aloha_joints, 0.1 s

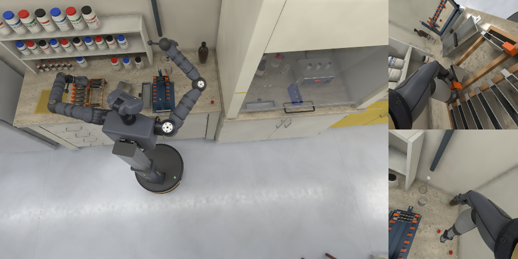R joints 107 28 -69 85 -109 98 -128, 599 -118 478, 0 0 -100, 100 0 0, 96, tips 15 -12 123, 21 106 124, 4 106 125, -13 107 122, -28 104 102. L joints 24 87 -41 68 135 -70 -114, 426 585 123, 23 6 -97, -26 97 0, 9, tips 15 -28 124, 16 -60 126, 6 -44 65, -10 -41 59, -22 -41 53. Torso joints 837. Base. Camera -382 -475 1690, 35 7 -93, 18 -98 -1
[0.415, 1.512, -0.708, 1.188, 2.350, -1.217, -1.989, 0.09, 0.015, -0.028, 0.124, 0.016, -0.060, 0.126, 0.006, -0.044, 0.065, -0.010, -0.041, 0.059, -0.022, -0.041, 0.053, 1.860, 0.493, -1.213, 1.484, -1.901, 1.718, -2.232, 1.00, 0.015, -0.012, 0.123, 0.021, 0.106, 0.124, 0.004, 0.106, 0.125, -0.013, 0.107, 0.122, -0.028, 0.104, 0.102, 0.837, 0.000, 0.000, 0.000]

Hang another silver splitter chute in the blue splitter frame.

[0.445, 1.566, -0.674, 1.230, 2.348, -1.266, -1.928, 0.00, 0.016, -0.036, 0.123, 0.017, -0.051, 0.124, 0.006, -0.044, 0.064, -0.010, -0.041, 0.059, -0.022, -0.042, 0.052, 1.860, 0.494, -1.213, 1.484, -1.901, 1.717, -2.232, 1.00, 0.015, -0.012, 0.123, 0.021, 0.106, 0.124, 0.004, 0.106, 0.125, -0.013, 0.107, 0.122, -0.028, 0.104, 0.102, 0.837, 0.000, 0.000, 0.000]
